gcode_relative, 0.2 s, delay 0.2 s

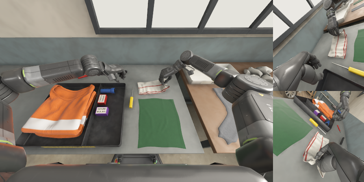R 557 -209 46, 0 -1 -100, -11 99 -1, 0, tips 14 45 122, 22 56 125, 1 53 125, -13 50 121, -28 51 109. L 510 103 132, 11 -9 -99, -76 63 -14, 20, tips 15 -30 124, 21 -65 125, 4 -65 125, -13 -65 122, -27 -67 109. Base. Head 0 50. Camera 95 0 561, 60 0 -80, 0 -100 0

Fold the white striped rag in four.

T1 G91 G1 X-0.8 Y8.2 Z10.3 A-1.3 B-0.5 C-0.1 S0.0
T2 G91 G1 X0.0 Y0.0 Z0.0 A0.0 B0.0 C0.0 S20.1
